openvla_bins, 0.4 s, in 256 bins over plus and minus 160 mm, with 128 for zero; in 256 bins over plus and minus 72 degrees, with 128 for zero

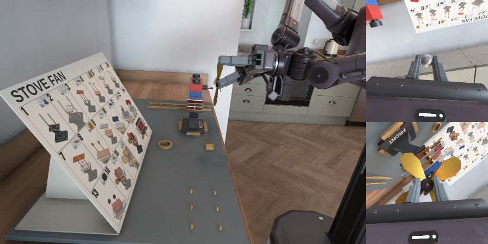R 134 -134 816, -91 42 -6, -2 -18 -98, 26. L 110 -167 636, -100 -6 3, -4 13 -99, 23. Base. Camera 381, 5 -91 -40

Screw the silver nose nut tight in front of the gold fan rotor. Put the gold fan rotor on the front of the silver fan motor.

124 142 122 128 128 128 0 128 128 128 128 128 128 0 128 128 128
